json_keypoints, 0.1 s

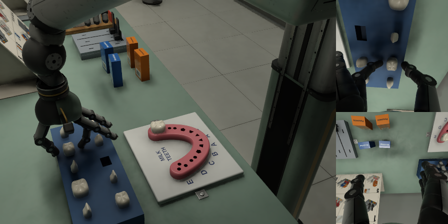R 442 -301 271, 0 0 -100, 0 100 0, 126, tips 0 -75 145, 23 74 147, 0 74 147, -23 74 147. L 595 -18 71, -1 0 -100, 100 -3 -1, 41, tips 0 30 145, 23 -102 129, 0 -28 146, -23 -103 129. Base. Camera 633 580 599, -35 -71 -61, -90 44 0
{"right": {"points": [442.2, -301.0, 390.8, 442.0, -373.9, 270.7, 442.1, -227.8, 270.9], "thumb": [0.0, -75.3, 145.1], "index": [23.0, 73.7, 146.7], "middle": [0.0, 73.7, 146.7], "ring": [-23.0, 73.6, 146.7]}, "left": {"points": [595.6, -17.8, 190.8, 625.1, -18.8, 70.6, 564.3, -17.0, 71.1], "thumb": [0.0, 30.4, 144.9], "index": [23.0, -102.4, 129.2], "middle": [0.0, -28.1, 146.4], "ring": [-23.0, -102.5, 129.0]}, "base": [0.0, 0.0, 0.000]}

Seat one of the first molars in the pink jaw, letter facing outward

{"right": {"points": [442.4, -301.0, 390.8, 442.0, -373.9, 270.8, 442.1, -227.8, 270.9], "index": [23.0, 73.6, 146.8]}, "left": {"points": [595.2, -18.0, 189.9, 617.9, -18.9, 69.7, 570.7, -17.5, 70.1], "thumb": [0.0, 22.4, 144.9], "middle": [0.0, -20.1, 146.4], "ring": [-23.0, -102.0, 129.7]}, "base": [0.2, -0.1, 0.000]}
